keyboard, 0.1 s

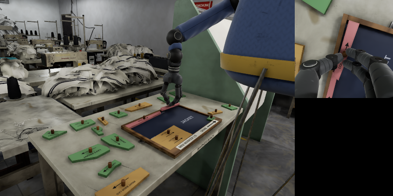R 153 367 992, 0 100 0, 86 0 -50, 1, tips 0 -13 177, 15 13 179, -15 8 177. Base. Camera 427, 2 33 94, 100 -5 0

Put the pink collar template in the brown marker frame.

> f3 x1
